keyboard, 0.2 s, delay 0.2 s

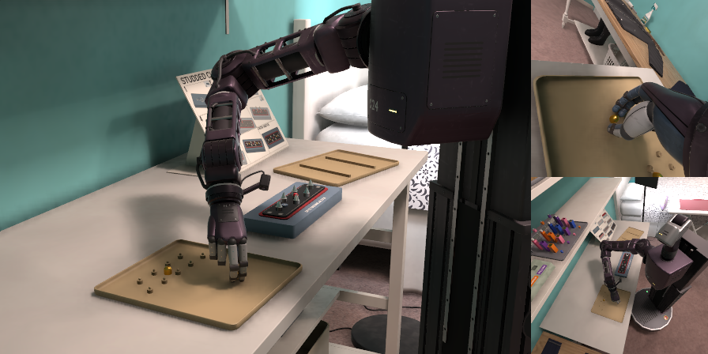R -51 459 1020, 0 100 0, 15 0 -99, 20, tips 12 24 105, 20 56 105, 5 56 105, -8 33 55, -18 33 50. Base. Camera 475, 0 27 96, 100 0 0

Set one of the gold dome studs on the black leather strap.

> x11 thumb 0 3 0 index 0 -3 0 middle 0 -3 0
